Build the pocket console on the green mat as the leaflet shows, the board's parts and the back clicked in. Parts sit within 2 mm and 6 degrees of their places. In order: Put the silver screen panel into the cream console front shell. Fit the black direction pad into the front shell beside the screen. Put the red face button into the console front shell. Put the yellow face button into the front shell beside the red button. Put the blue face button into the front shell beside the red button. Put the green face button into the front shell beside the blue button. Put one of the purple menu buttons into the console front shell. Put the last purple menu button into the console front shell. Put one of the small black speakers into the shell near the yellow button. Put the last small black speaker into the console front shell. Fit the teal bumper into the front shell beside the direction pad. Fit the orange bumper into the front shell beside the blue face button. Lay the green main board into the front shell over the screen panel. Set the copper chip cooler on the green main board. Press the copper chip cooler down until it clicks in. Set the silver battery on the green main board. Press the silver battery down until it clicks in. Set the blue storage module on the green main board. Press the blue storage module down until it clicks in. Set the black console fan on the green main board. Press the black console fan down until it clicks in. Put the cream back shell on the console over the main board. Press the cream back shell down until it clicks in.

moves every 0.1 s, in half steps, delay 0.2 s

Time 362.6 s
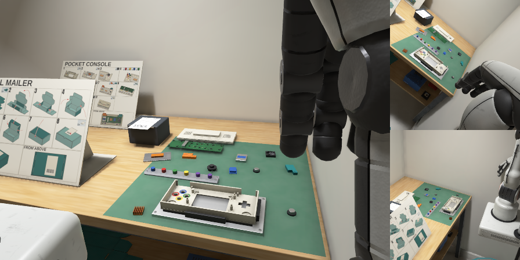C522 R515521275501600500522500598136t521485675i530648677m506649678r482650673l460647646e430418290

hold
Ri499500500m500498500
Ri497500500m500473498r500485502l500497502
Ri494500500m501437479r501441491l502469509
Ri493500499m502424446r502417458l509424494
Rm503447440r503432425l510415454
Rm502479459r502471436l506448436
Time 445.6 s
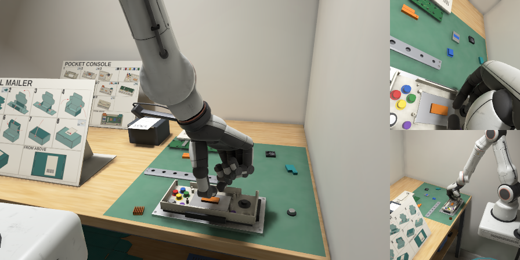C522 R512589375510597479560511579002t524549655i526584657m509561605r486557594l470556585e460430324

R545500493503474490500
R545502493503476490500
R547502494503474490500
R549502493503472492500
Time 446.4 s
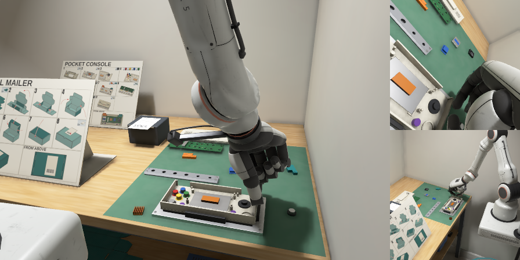C522 R536590373531595490523503597002t524549655i526584657m509561605r486557594l470556585e474435320

R556506490507468491500
R552510490507470491500
R533508491504480494500
hold
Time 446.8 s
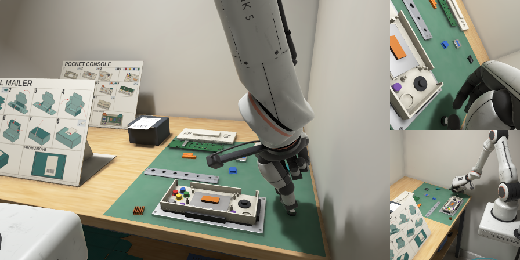C522 R548591372537593501502499600002t524549655i526584657m509561605r486557594l470556585e482439316

R500500500502498499500
hold
hold
R499516498500502500500i499501500
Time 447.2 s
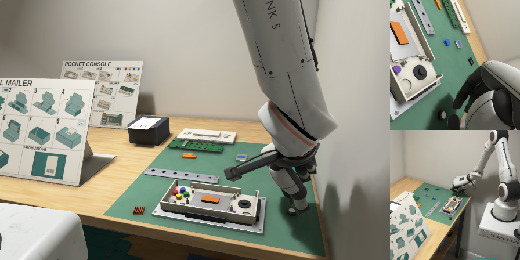C522 R551592372538592505495497600002t524549655i526584657m509561605r486557594l470556585e486442315

R499532498
R498532501
R498518501i500500499
R497508499
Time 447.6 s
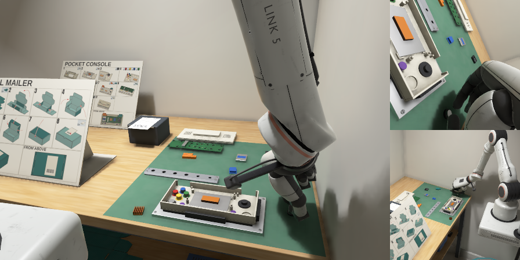C522 R551598372538592504496497600003t524549655i525585657m509561605r486557594l470556585e490446316

hold
hold
R499500498t500503499i500498500
Rt500505499i500495500
Rt500505500
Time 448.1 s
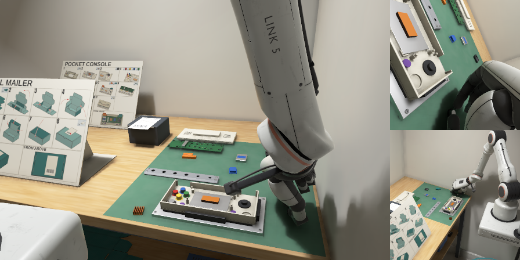C522 R551599372538592505496497600003t524549655i525584656m509561605r486557594l470556585e490447317

R498498501i500495500
Rt500499500i500499499
Rt501501499i501497498m500500499r500500498l500500499
Rt501504498i501495497m500500495r500500496l500500496
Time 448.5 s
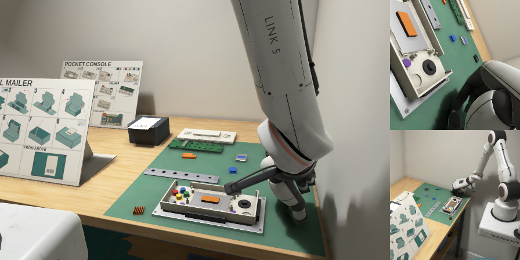C522 R551599372538592504496497600000t524553655i526581657m509561605r486557594l470556585e490447317

R499498503t501505497r500500496l501500496
R497496519t501506497i501494497m500500495r500500496l501501496
R495494536m500500495r500500496l501501496
R493494552r500500496
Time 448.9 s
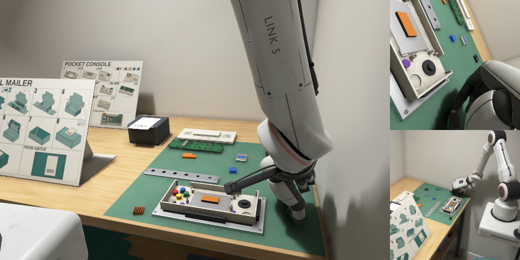C522 R551599372538592504496497600000t524552654i526581657m509561601r486557590l470556581e490447317

R492496561m500500496r500501496l500501497
R491498564m500500496r500501496l500501497
R493498563
R492498566m500501496r499501496l500501497
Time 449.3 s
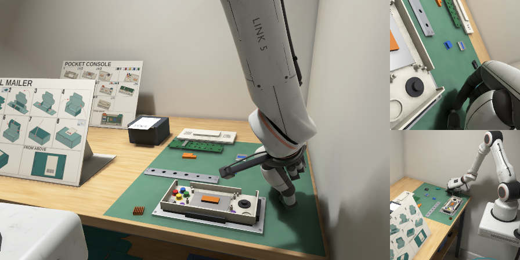C522 R550598386538592504496497600000t524552654i526581657m509562594r486557585l470558576e488448324

R492498561
R494500554
R494502539m500502498r500502498l500501499
R497500520
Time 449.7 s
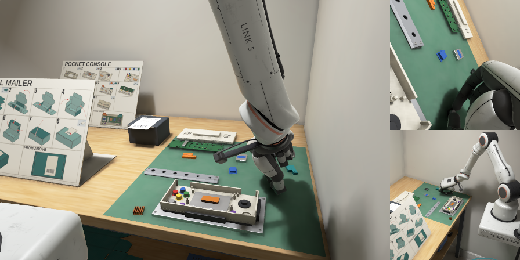C522 R548599400538592504496498600000t524552654i526581657m509563590r486558581l469559573e486451331

hold
Rr499502499
hold
Rt501505498i501495498r500501500
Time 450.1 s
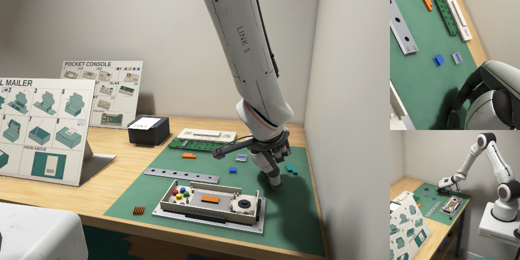C522 R548599403538592504496497600000t524552654i526581657m509564589r486560580l469560572e486452333

Rt500502499i500498499r500499500
Rt500499500i500501500
Rt500498500r500499500
Rt500497500i500503500
Rm500499504r500499502l500499502
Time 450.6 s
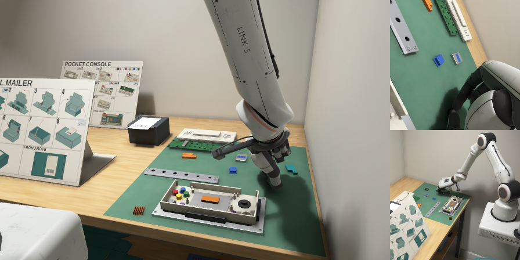C522 R548599403538592505496497600000t524552654i526581657m509564589r486560580l469560572e486452333

Ri499502500m500499508r500496505l500500504
Rm500499508r500498508l501498505
R497494499i500501500m500500509l501497508
R497482499m499502505r500499504
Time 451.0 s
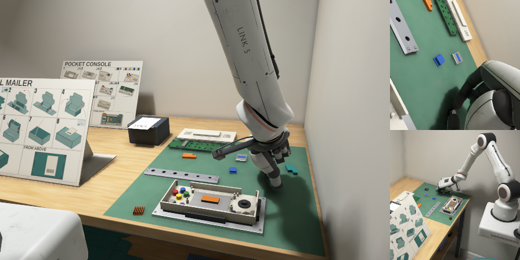C522 R548599403538592505496497600003t524549654i526584657m509563593r486558582l468559574e486452333

R498470501m499500503r500500503l500500502
R500474500499506509500m500500503r500500503l501500502
R502482499500512517500r500500503l501500502
R504488499500514522500m500500502r500500503
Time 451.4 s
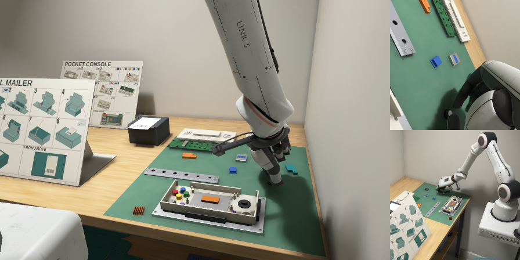C522 R548596403538592505496497600004t524549654i526585657m509564601r486556589l469556582e485450332

R503488497500514522500m500499502l500499502
R501488497502514521500r500501502
R501488497503514518500m500499502
R501492497501510513500
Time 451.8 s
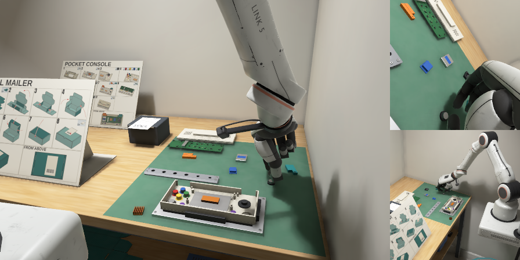C522 R548593403524597501506497600003t524549654i526585657m509563604r486556593l470556584e485449330

hold
hold
hold
hold
